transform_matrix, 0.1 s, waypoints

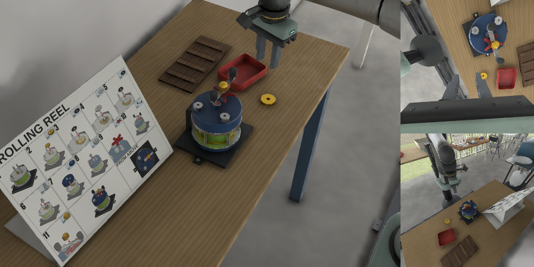R 529 -121 284, 0 0 -100, 96 -29 -1, 33. Camera 195 784 1056, 34 -59 -74, -87 -50 1
matrix: 0.285 0.958 -0.005 0.529 0.958 -0.285 0.003 -0.121 0.001 -0.005 -1.000 0.284; gripper: 0.033

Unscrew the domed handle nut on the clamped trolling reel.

matrix: 0.810 0.586 -0.004 0.592 0.586 -0.810 -0.002 -0.092 -0.004 -0.001 -1.000 0.285
